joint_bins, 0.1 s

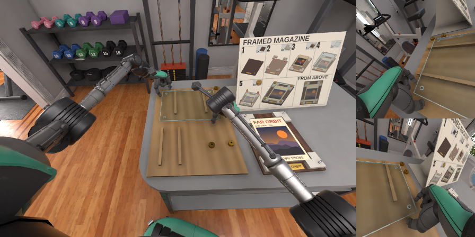R joints 47 4 -51 84 -2 -89 76, 571 20 829, 8 12 -99, 90 -43 2, 32, tips 15 15 124, 15 79 125, 6 43 74, -10 41 66, -21 39 59. L joints 59 35 -35 51 72 -60 -28, 664 309 828, -5 -14 -99, -90 43 -2, 32, tips 15 -14 124, 15 -79 125, 7 -44 74, -10 -41 66, -21 -39 60. Torso joints 247. Base. Head 19 42. Camera 131 28 1296, 61 25 -75, 33 -94 -4

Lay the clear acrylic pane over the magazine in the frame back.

128 128 128 127 128 129 128 84 128 128 128 128 128 128 128 128 128 128 128 128 128 128 128 128 127 128 127 128 129 127 85 128 128 128 128 128 128 128 128 128 128 128 128 128 128 128 128 128 128 128 128 128
